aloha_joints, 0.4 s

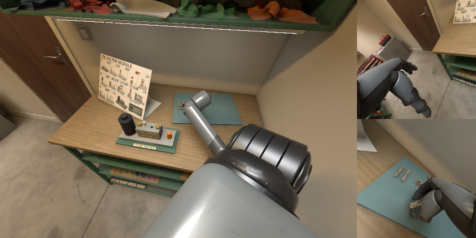R joints -12 18 20 113 -1 -77 39, 410 -543 44, 1 0 -100, 59 -81 0, 24, tips 17 25 123, 25 65 125, 6 66 124, -13 40 67. L joints 20 47 -7 128 39 -97 36, 542 272 254, 0 0 -100, -100 0 0, 96, tips 17 13 122, 29 -106 123, 6 -107 125, -18 -107 121. Torso joints 731. Base. Head -48 48. Camera 103 -59 624, 45 -50 -74, -74 -67 0
[0.347, 0.824, -0.116, 2.237, 0.683, -1.692, 0.630, 1.00, 0.017, 0.013, 0.122, 0.029, -0.106, 0.123, 0.006, -0.107, 0.125, -0.018, -0.107, 0.121, -0.208, 0.311, 0.354, 1.971, -0.018, -1.350, 0.674, 0.25, 0.017, 0.025, 0.123, 0.025, 0.065, 0.125, 0.006, 0.066, 0.124, -0.013, 0.040, 0.067, 0.731, 0.000, 0.000, 0.000, -0.839, 0.839]

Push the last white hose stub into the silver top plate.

[0.346, 0.824, -0.116, 2.237, 0.683, -1.691, 0.630, 1.00, 0.017, 0.013, 0.122, 0.029, -0.106, 0.123, 0.006, -0.107, 0.125, -0.018, -0.107, 0.121, -0.210, 0.309, 0.353, 1.966, -0.020, -1.342, 0.675, 0.12, 0.017, 0.031, 0.123, 0.025, 0.057, 0.125, 0.006, 0.060, 0.124, -0.013, 0.040, 0.067, 0.731, 0.000, 0.000, 0.000, -0.838, 0.839]
